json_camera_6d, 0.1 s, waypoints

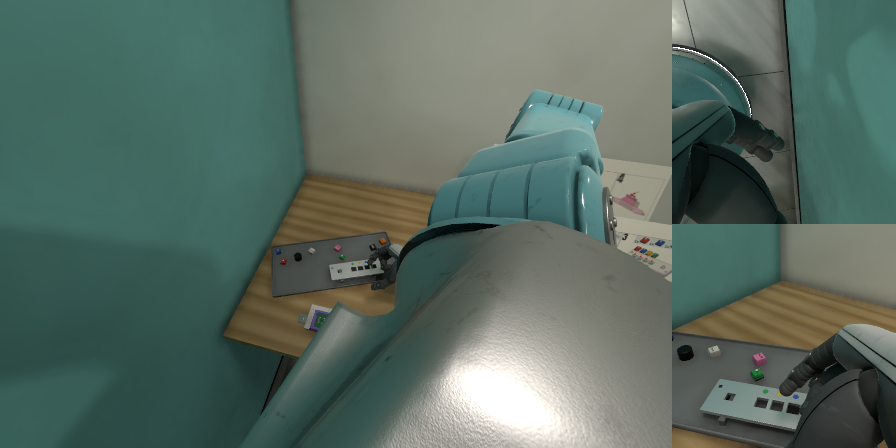R 94 123 717, -65 54 54, -5 -74 67, 38, tips 15 11 124, 15 83 126, 6 44 74. L -285 617 409, -38 -51 77, -12 -81 -58, 96, tips 15 12 123, 21 -106 124, 4 -106 125. Base. Head -58 48. Camera 696, 0 -67 -74
{"right": {"position": [0.094, 0.123, 0.717], "rotation": [-0.762, -0.406, -0.505, -0.054, -0.737, 0.673], "gripper": 0.038, "thumb": [0.015, 0.011, 0.124], "index": [0.015, 0.083, 0.126], "middle": [0.006, 0.044, 0.074]}, "left": {"position": [-0.285, 0.617, 0.409], "rotation": [-0.918, 0.310, -0.247, -0.115, -0.805, -0.582], "gripper": 0.096, "thumb": [0.015, 0.012, 0.123], "index": [0.021, -0.106, 0.124], "middle": [0.004, -0.106, 0.125]}, "base": [0.000, 0.000, 0.000], "head": [-1.012, 0.836]}

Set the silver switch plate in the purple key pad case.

{"right": {"position": [0.091, 0.099, 0.757], "rotation": [-0.763, -0.396, -0.511, -0.067, -0.738, 0.672], "gripper": 0.038, "thumb": [0.015, 0.011, 0.124], "index": [0.015, 0.083, 0.126], "middle": [0.006, 0.044, 0.073]}, "left": {"position": [-0.285, 0.617, 0.409], "rotation": [-0.918, 0.308, -0.249, -0.112, -0.805, -0.583], "gripper": 0.096, "thumb": [0.015, 0.012, 0.123], "index": [0.021, -0.106, 0.124], "middle": [0.004, -0.106, 0.125]}, "base": [0.000, 0.000, 0.000], "head": [-1.009, 0.836]}
